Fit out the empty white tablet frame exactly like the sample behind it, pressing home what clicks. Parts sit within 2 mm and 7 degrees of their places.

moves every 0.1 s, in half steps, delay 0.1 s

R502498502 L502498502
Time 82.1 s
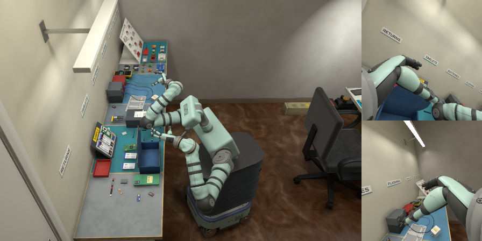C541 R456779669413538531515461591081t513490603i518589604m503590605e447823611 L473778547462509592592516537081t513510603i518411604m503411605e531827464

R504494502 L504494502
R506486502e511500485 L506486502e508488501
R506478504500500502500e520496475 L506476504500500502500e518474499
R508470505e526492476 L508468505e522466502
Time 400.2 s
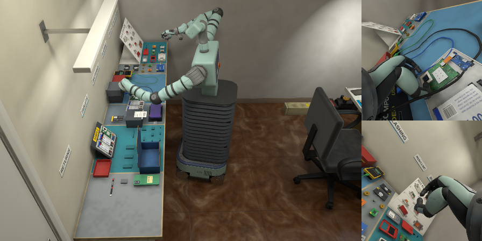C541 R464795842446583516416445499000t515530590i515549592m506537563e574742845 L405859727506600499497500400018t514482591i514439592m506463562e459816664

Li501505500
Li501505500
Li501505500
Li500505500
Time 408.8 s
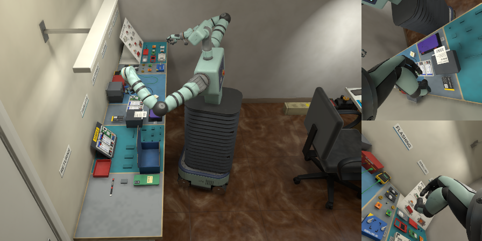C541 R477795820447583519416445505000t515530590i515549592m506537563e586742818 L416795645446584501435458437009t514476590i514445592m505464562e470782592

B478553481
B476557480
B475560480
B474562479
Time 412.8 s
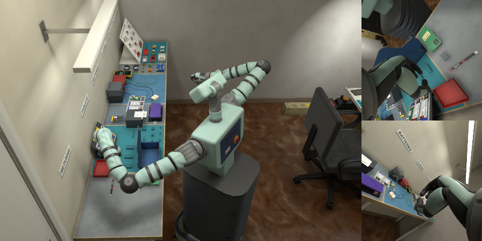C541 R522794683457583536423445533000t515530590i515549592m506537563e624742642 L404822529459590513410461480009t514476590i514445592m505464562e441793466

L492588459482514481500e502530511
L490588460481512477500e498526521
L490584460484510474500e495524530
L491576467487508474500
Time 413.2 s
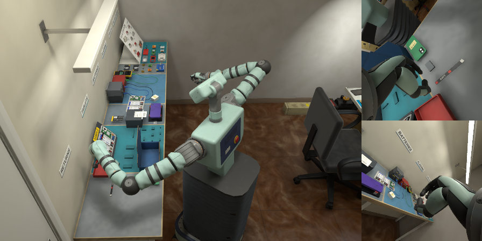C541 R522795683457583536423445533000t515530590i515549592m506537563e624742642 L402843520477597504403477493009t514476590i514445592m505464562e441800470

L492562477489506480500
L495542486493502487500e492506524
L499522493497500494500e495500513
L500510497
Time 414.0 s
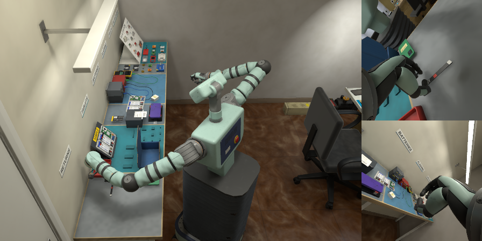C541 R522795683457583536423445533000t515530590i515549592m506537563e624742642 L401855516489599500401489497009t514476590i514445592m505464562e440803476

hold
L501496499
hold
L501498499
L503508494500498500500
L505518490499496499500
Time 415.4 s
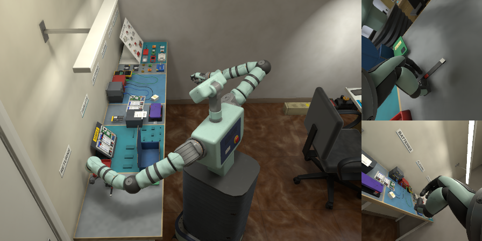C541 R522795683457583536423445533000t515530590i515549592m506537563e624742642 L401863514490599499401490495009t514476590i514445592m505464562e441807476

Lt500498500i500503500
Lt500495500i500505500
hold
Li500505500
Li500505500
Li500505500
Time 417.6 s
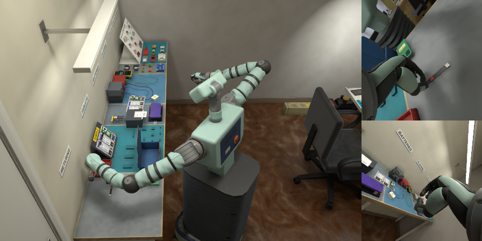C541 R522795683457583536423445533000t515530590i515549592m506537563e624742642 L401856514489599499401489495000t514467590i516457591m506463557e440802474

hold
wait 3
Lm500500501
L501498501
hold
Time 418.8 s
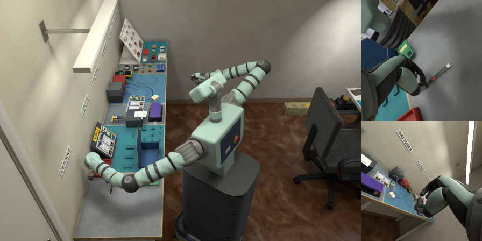C541 R522795683457583536423445533000t515530590i515549592m506537563e624742642 L401855514490599499401489495000t515468590i516456591m506463558e440802474

L500504500501500499500t500509501i499489501m500500504
L500506500m500500502
L501508499t500503500m500500502
L500508497499502499500
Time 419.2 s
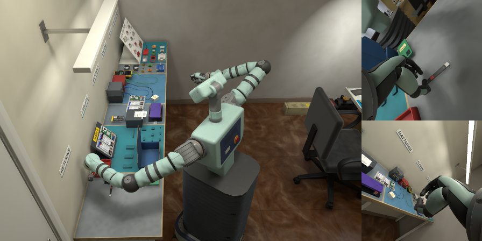C541 R522795683457583536423445533000t515530590i515549592m506537563e624742642 L400857514490600500401490495009t515476591i515445592m506464562e440803476

L500508497
L500508500
L500508500501500499500
L501508499
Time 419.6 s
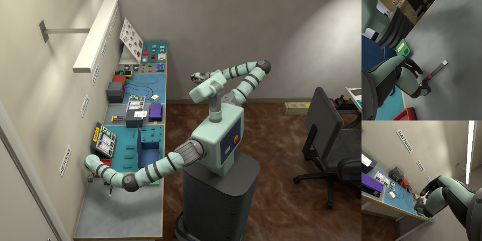C541 R522795683457583536423445533000t515530590i515549592m506537563e624742642 L400860514492600500400492496009t514476591i515445592m506464563e440805477

L501508499
L501508499
L503506500
L503504500
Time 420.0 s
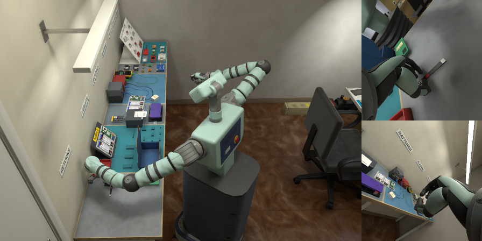C541 R522795683457583536423445533000t515530590i515549592m506537563e624742642 L400862514492600500400492496009t514476591i515445592m506464563e440806478

L501504499
L501502499
L501502499
Li499500500
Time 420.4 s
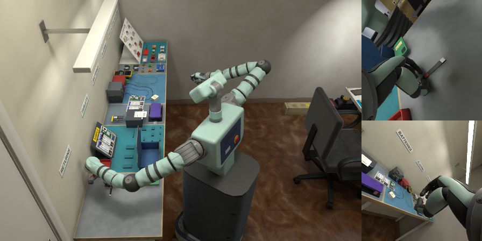C541 R522795683457583536423445533000t515530590i515549592m506537563e624742642 L400863514492600500400492496009t514476591i515445591m506464563e440806478

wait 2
Li499499501
Lt500497500i500501501
Lt500495500i500504501
hold
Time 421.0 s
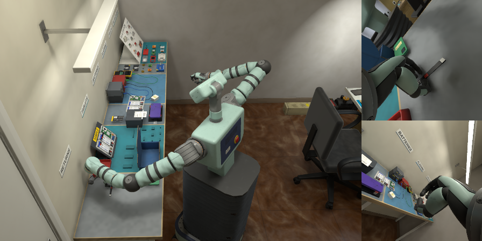C541 R522795683457583536423445533000t515530590i515549592m506537563e624742642 L400863514492600500400492496006t514474591i515446591m506464563e440807479

L499500499i500504501
L499500499i500505500
Lt500499500i501505500
Lt500504500i501505500
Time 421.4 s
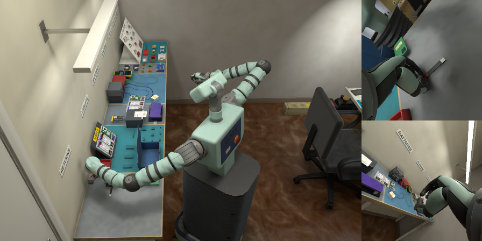C541 R522795683457583536423445533000t515530590i515549592m506537563e624742642 L400863514492600500400492496002t515471591i515450592m506464563e440806479

Li501505500
Li500505500
Li500505500
Lt500499500i500501500
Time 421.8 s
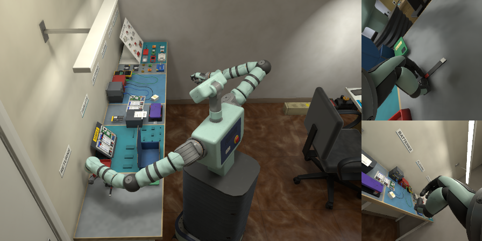C541 R522795683457583536423445533000t515530590i515549592m506537563e624742642 L400863514492600500400492496003t514475591i516455592m506464563e440807479

Lt500496499i500502499m500500498
Lt501494498i501503498m500500497
Lt501494498i501504498
L500498497m500500497
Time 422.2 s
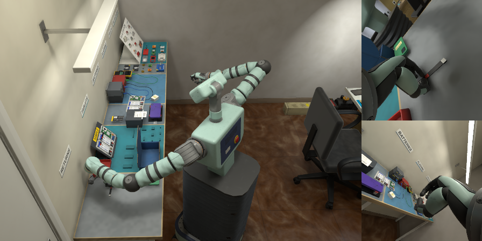C541 R522795683457583536423445533000t515530590i515549592m506537563e624742642 L400863514492600500400492496001t515473591i516455591m506464561e440807479

L500492497m500500497
L501486499
L501482499m500500497
L504480499
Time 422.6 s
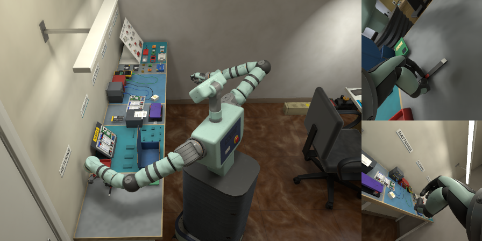C541 R522795683457583536423445533000t515530590i515549592m506537563e624742642 L400861514492600500400492496001t515473591i516455591m506463557e440805478

L507478499
L507476499m500500498
L507476499
L507478499
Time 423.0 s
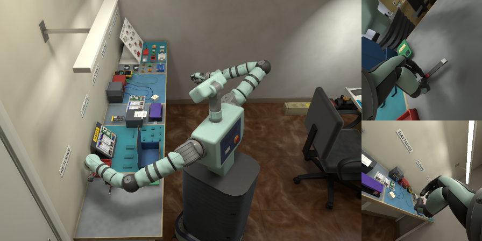C541 R522795683457583536423445533000t515530590i515549592m506537563e624742642 L401856514492600500400492496001t515473591i516455591m506463555e440802475

L506486500m500499498
hold
L501496499
hold
L501496499
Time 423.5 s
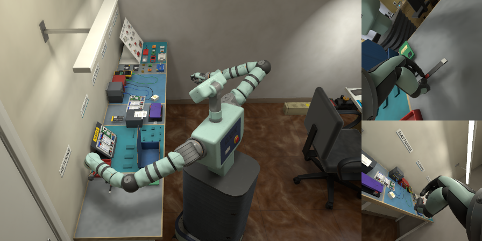C541 R522795683457583536423445533000t515530590i515549592m506537563e624742642 L402855514492600500400492496002t515473591i516455591m506462553e440801474

L504484504
L508472509500496500500
L509470513500490500500
L509474516500482500500
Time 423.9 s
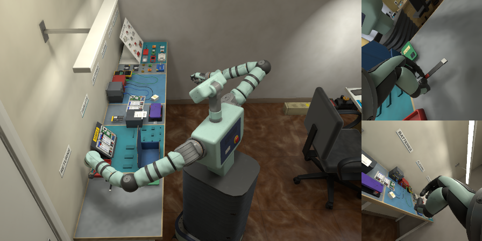C541 R522795683457583536423445533000t515530590i515549592m506537563e624742642 L402851515492600499401492494002t515473591i516455591m506462553e439800474

L511472520500476500500
L512470524501470501500
L513468529501466501500
L513468532500464500500
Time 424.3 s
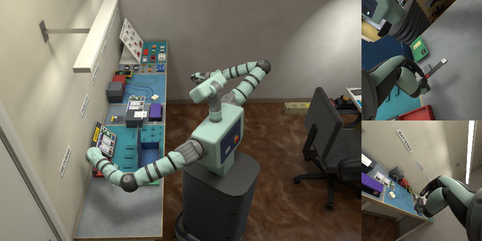C541 R522795683457583536423445533000t515530590i515549592m506537563e624742642 L405845521491600497405491471002t515473591i516455591m506462553e440796471

L513468532500464500500e502500496
L512468533501466501500
L510468531503466500500
L510468531501464499500
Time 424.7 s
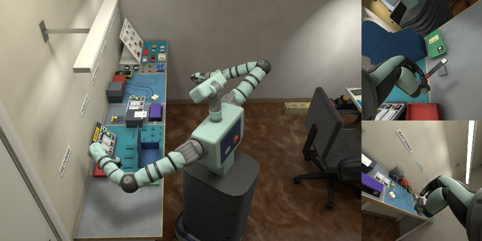C541 R522795683457583536423445533000t515530590i515549592m506537563e624742642 L407839528491600495414490449002t515473591i516455591m506462553e440796470

L509468533501464499500
L507466534503466500500
L506466533501466501500
L503466533500464500500
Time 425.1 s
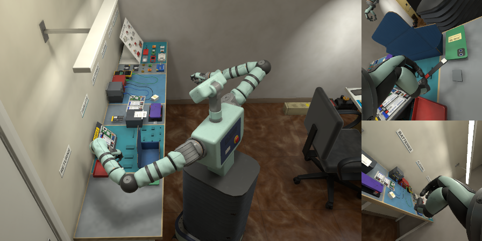C541 R522795683457583536423445533000t515530590i515549592m506537563e624742642 L409831536493600493434491425002t515473591i516455591m506462553e440793468

L502464534501464499500
L502462534503464500500
L500460533503464500500
L499458534501466499500
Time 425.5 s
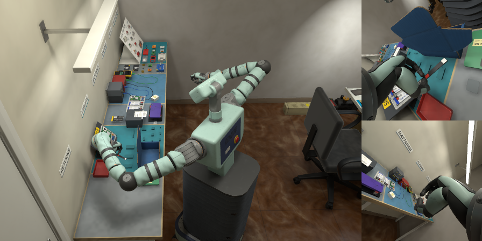C541 R522795683457583536423445533000t515530590i515549592m506537563e624742642 L409824543495600493454491411002t515473591i516455591m506462553e439791469

L495454535501466499500
L492452535501466499500
L488448534501466499500
L483442532501466499500
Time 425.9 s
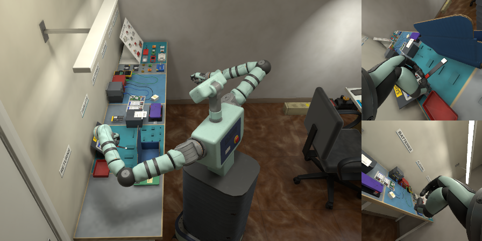C541 R522795683457583536423445533000t515530590i515549592m506537563e624742642 L406813552499600492483492402002t515473591i516455591m506462553e436785473

L479442528501470499500
L479448522501476499500
L488468511
L499488501501496501500
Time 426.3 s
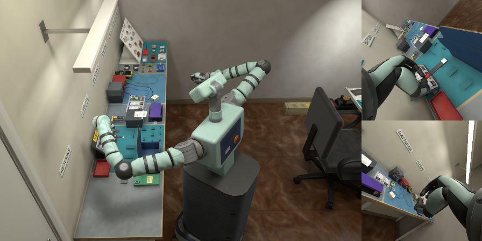C541 R522795683457583536423445533000t515530590i515549592m506537563e624742642 L402803557502600493500493400002t515473591i516455591m506462553e434780477

L501496499
hold
hold
hold
B501498500
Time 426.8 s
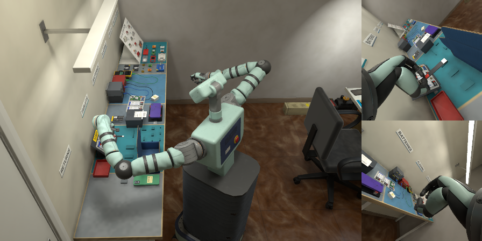C541 R522795683457583536423445533000t515530590i515549592m506537563e624742642 L402803557501600493500493400002t515473591i516455591m506462553e434780477

B505493500
B510485501
B515477501
B520470501
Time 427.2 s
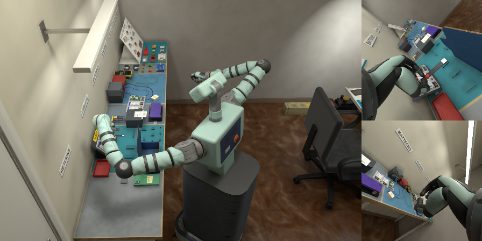C541 R522794685457582537423445533000t515530590i515549592m506537563e624742646 L402803560501600494501494400002t515473591i516455591m506462553e434780481

B525464501
B529457501
B531453501
B534449502
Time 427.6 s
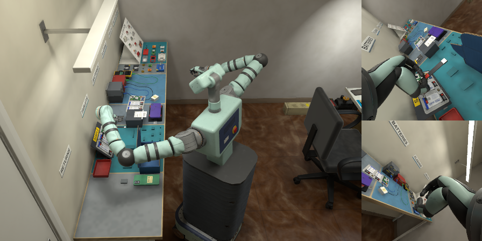C541 R522794709457583536423445533000t515530590i515549592m506537563e624742672 L402803583501600493501493400002t515473591i516455591m506462553e435780506

B536446502
B537445502
B537444502
B537445502
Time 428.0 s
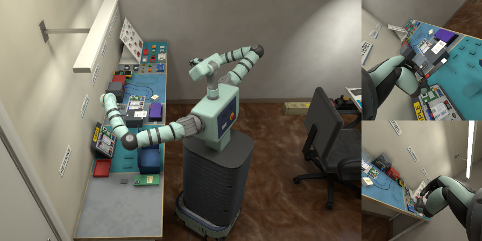C541 R521795738457583536423445532000t515530590i515549592m506537563e624742701 L402803611501600493501493400002t515473591i516455591m506462553e435780535

B536447501
B534450501
B531453502
B528458502
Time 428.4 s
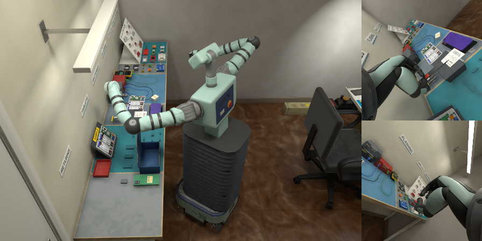C541 R520795766456583535422445532000t515530590i515549592m506537563e623742729 L402803639501600493502493400002t515473591i516455591m506462553e436780561

B524464501
B520471501
B515477501
B510485500
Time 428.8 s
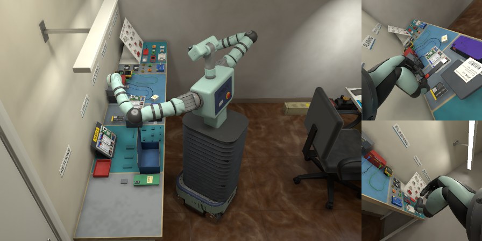C541 R520795784456583535422445532000t515530590i515549592m506537563e623741745 L402803656501600493502493400002t515473591i516455591m506462553e436780577

B504493500
hold
hold
hold
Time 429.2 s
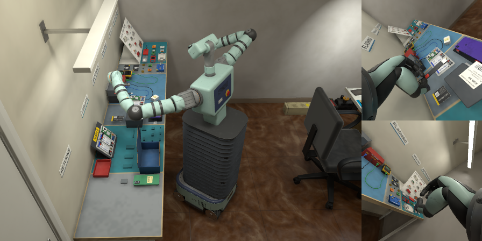C541 R520795787456583535422445531000t515530590i515549592m506537563e623741747 L402803659501600493502493400002t515473591i516455591m506462553e436780579

hold
hold
hold
hold
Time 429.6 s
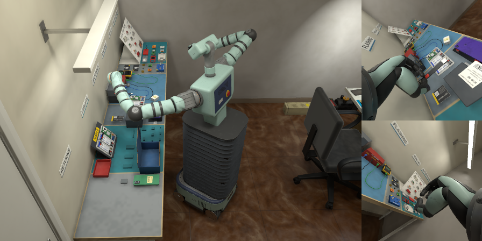C541 R520795787456583535422446531000t515530590i515549592m506537563e623742748 L402803659501600493502493400002t515473591i516455591m506462553e436780580

hold
hold
L507496523500488500500
L514496549500476500500
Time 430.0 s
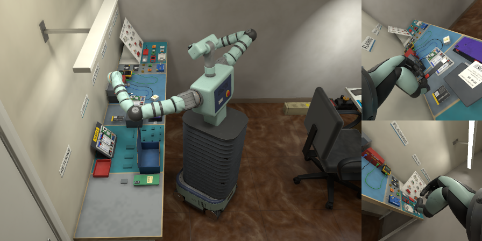C541 R520794787456583535422445531000t515530590i515549592m506537563e623742748 L402803659501600493502493400002t515473591i516455591m506462553e436780580

L515502559501470501500
L514514557503466500500
L511522549501464499500
L508528541500464500500
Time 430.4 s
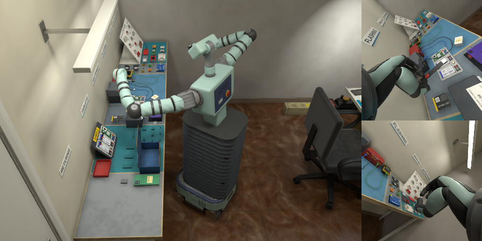C541 R520795787456583535422445531000t515530590i515549592m506537563e623742748 L405805672503600494528493404002t515473591i516455591m506462553e434780587

L503534540501462501500
L502536538503462500500
L502538536503464500500
L502540536500464500500
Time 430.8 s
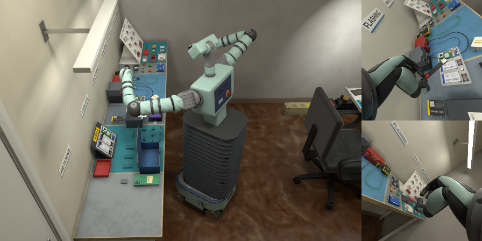C541 R520795787456583535422445531000t515530590i515549592m506537563e623742748 L406814682505600496554494416002t515473591i516455591m506462553e433783594

L500542533500462500500
L498544531501462501500
L497546530501464501500
L496546528500464500500
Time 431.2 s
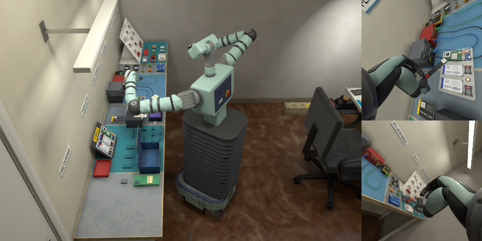C541 R520795787456583535422445531000t515530590i515549592m506537563e623742748 L405824689506600497575493435002t515473591i516455591m506462553e433787603

L497548527500464500500
L497550527500462500500
L496554525500462500500
L496556522500464500500
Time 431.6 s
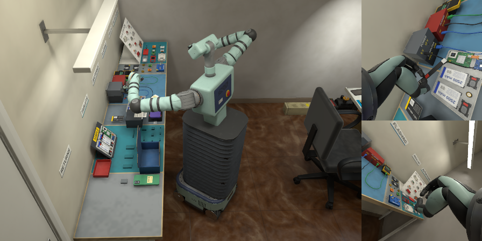C541 R520795787456583535422445531000t515530590i515549592m506537563e623742748 L404834695508600499589493455002t515473591i516455591m506462553e434791611

L495560521500464500500
L493562519500464500500
L495560515500468500500
L497554511501474501500
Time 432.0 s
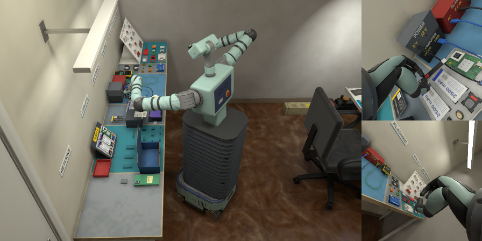C541 R520795787456583535422445532000t515530590i515549592m506537563e623741748 L403850701509600501598492485002t515473591i516455591m506462553e439799625

L500538506501482501500
L500524500500490500500
L500514500500494500500
L499506499
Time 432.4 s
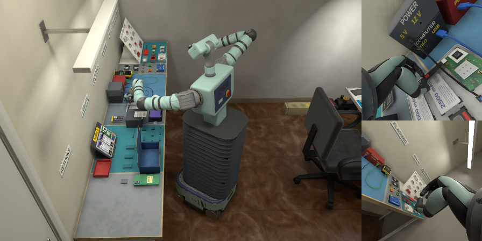C541 R520795787456583535422445531000t515530590i515549592m506537563e623741748 L402858703508600501600492497002t515473591i516455591m506462553e441802629

L501502499
L501500499500498500500
hold
hold
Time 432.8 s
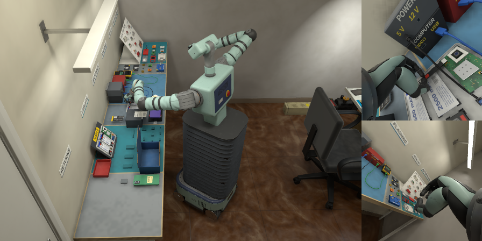C541 R520795787456583535422445531000t515530590i515549592m506537563e623742748 L402859703508600502600492499002t515473591i516455591m506462553e442802630

hold
hold
L500496494
hold
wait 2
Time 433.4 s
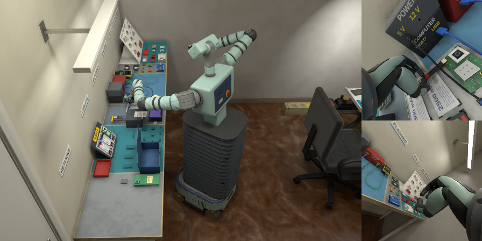C541 R520795787456583535422445531000t515530590i515549592m506537563e623742748 L402859703508600502600492499002t515473591i516455591m506462553e442802630

L502500496
L500502494500500497500
L500502494
L500502497
hold
